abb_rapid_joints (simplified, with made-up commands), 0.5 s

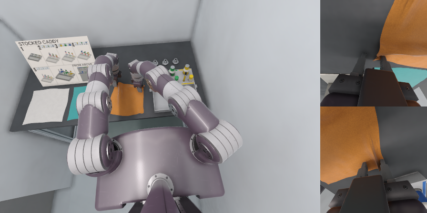R joints -30 91 2 38 -1 50 -46, 533 79 13, -1 -2 -100, 97 -24 0, 39. L joints 3 91 2 38 -14 52 -90, 598 258 16, -3 19 -98, -99 11 5, 43. Torso joints 807. Base. Head -6 66. Camera 2 -5 860, 40 -4 -91, -10 -100 0
T_ROB_R: MoveAbsJ [-29.9,90.9,1.6,37.7,-0.9,50.5,-45.8], v10, fine, tool0;
T_ROB_R: g_MoveTo 38.9;
T_ROB_L: MoveAbsJ [2.8,91.1,1.7,37.5,-14.1,51.8,-90.1], v10, fine, tool0;
T_ROB_L: g_MoveTo 43.4;
Set_torso [807.1];
Set_base [0.0,0.0,0.0];
Set_head [-5.7,65.9];

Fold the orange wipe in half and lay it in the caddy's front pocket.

T_ROB_R: MoveAbsJ [-29.3,94.1,-0.6,34.0,-0.8,53.3,-46.4], v30, fine, tool0;
T_ROB_R: g_MoveTo 50.0;
T_ROB_L: MoveAbsJ [4.0,92.7,0.5,35.7,-14.2,53.1,-91.4], v30, fine, tool0;
T_ROB_L: g_MoveTo 43.8;
Set_base [-0.1,-0.1,0.0];
